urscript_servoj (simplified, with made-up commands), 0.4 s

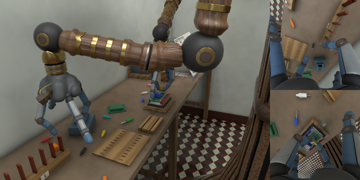R joints 39 67 -139 108 45 -58 -85, 415 -138 95, 0 0 -100, -100 2 0, 13, tips 0 -17 178, 127 0 172, 0 16 177, -116 0 177. L joints 12 3 11 101 0 -103 -134, 524 420 158, 1 0 -100, 36 93 0, 71, tips 0 45 179, 146 0 158, 0 -45 179, -144 0 160. Torso joints 634. Base. Camera 34 820 513, 46 -80 -39, -88 -47 -5
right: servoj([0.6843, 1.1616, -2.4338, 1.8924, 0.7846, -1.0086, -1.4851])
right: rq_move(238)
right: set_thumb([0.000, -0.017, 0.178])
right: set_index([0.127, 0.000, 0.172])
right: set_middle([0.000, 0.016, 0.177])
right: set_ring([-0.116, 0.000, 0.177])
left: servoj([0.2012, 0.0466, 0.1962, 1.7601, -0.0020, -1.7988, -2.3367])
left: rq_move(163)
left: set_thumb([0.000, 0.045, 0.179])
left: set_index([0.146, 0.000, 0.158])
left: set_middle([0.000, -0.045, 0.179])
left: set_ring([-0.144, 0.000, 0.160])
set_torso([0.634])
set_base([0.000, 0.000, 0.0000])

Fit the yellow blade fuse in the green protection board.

right: servoj([0.6841, 1.1566, -2.4374, 1.8909, 0.7698, -1.0100, -1.4775])
right: rq_move(255)
right: set_thumb([0.000, -0.004, 0.171])
right: set_index([0.129, 0.000, 0.171])
right: set_middle([0.000, 0.000, 0.167])
right: set_ring([-0.115, 0.000, 0.177])
left: servoj([0.2016, 0.0474, 0.1965, 1.7586, -0.0016, -1.7986, -2.3371])
left: set_middle([0.000, -0.046, 0.179])
left: set_ring([-0.147, 0.000, 0.156])
set_base([0.000, 0.000, 0.0001])
